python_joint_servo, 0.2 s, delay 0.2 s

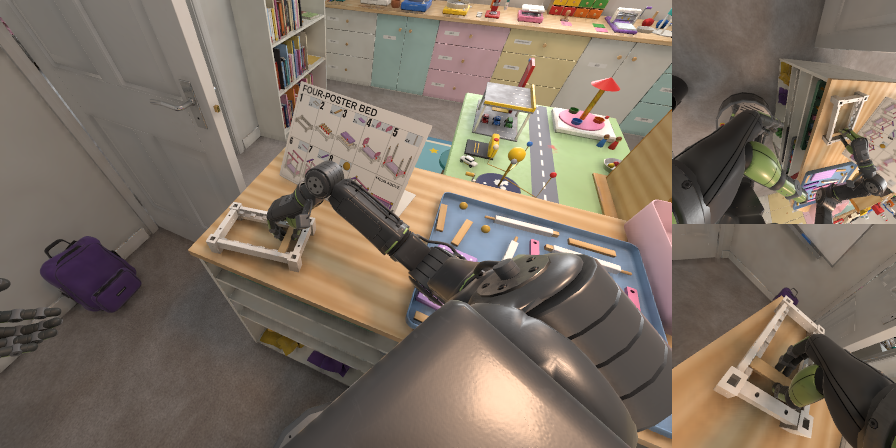R joints 24 27 -15 93 48 -76 -24, 519 -217 47, -1 0 -100, 76 64 -1, 16, tips 15 30 124, 23 61 126, 6 60 125, -10 43 56, -22 42 51. L joints -64 130 41 82 161 -63 70, 490 203 242, -22 -96 -17, -17 -14 98, 96, tips 15 12 123, 21 -106 124, 4 -106 125, -13 -107 122, -28 -104 102. Torso joints 453. Base. Head -37 49. Camera 85 -46 619, 52 -39 -76, -61 -80 0
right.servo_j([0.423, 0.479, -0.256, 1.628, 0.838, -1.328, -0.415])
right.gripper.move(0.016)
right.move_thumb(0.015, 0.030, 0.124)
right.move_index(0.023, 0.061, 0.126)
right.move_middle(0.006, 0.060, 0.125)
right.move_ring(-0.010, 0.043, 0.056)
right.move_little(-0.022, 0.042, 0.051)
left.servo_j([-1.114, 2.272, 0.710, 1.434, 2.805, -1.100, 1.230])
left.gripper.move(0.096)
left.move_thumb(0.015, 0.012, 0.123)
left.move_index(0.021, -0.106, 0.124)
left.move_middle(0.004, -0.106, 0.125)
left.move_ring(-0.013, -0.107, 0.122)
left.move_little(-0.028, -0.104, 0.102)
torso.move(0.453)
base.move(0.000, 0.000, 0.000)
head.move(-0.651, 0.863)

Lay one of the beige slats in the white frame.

right.servo_j([0.421, 0.480, -0.254, 1.626, 0.840, -1.325, -0.419])
right.gripper.move(0.018)
right.move_thumb(0.015, 0.027, 0.124)
right.move_index(0.024, 0.063, 0.126)
right.move_middle(0.006, 0.062, 0.125)
right.move_ring(-0.010, 0.042, 0.056)
right.move_little(-0.021, 0.042, 0.051)
